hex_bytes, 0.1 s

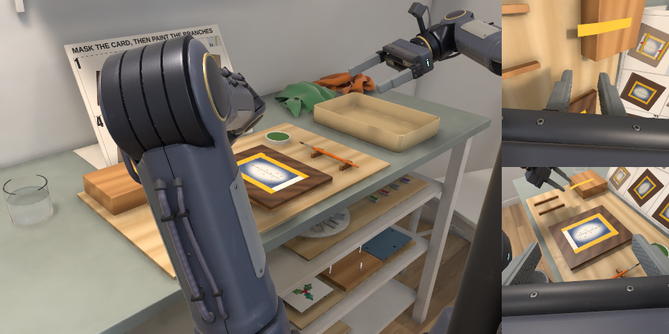R 255 284 983, -87 41 -27, -29 0 96, 110. L -104 411 799, -40 75 52, -45 -66 60, 30. Base. Camera 506, 1 45 89, 100 -3 0

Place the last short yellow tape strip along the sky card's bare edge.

8008008008008008000008957C38826E78237F1B96800800800
